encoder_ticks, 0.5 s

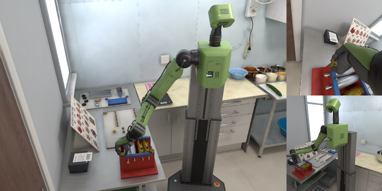R joints 9 36 83 -99 100, 411 -508 1000, 2 2 -100, -31 -95 -2, 15, tips 12 32 124, 24 59 124, 8 65 125, -10 43 56. Torso joints 934. Base. Camera 1412 -213 1973, -86 -14 -49, -14 99 -3
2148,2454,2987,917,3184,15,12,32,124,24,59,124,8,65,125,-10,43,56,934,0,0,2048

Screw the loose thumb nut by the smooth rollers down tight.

2218,2435,2898,834,3311,0,21,63,111,21,49,120,5,46,117,-10,43,56,934,0,0,2048
